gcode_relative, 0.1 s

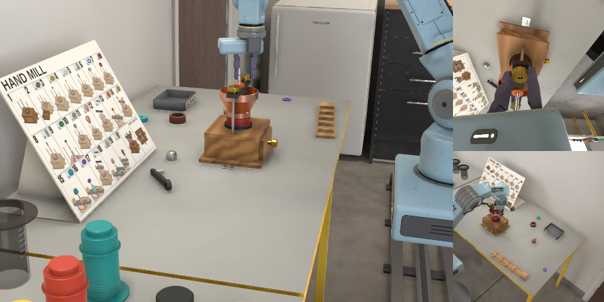R 549 -65 946, 0 0 -100, -92 -39 0, 26. Base. Camera 230 1432 1312, 23 -91 -35, -97 -25 2

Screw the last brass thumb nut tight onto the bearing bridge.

G91 G1 X-0.7 Y0.3 Z-0.3 A0.0 B0.0 C-1.9 S19.8
